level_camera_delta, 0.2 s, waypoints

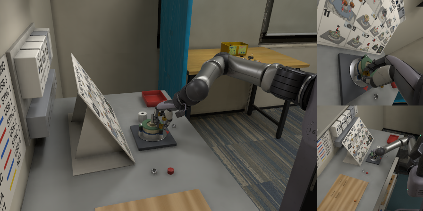R 27 474 822, -10 99 7, -82 -13 56, 11, tips 13 27 104, 20 49 106, 5 52 105, -8 34 54. Base. Camera 546, 2 43 90, 100 -4 0

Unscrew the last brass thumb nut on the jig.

R500500501500445500489t501520493i498490496m499492496r500500499 B500500500
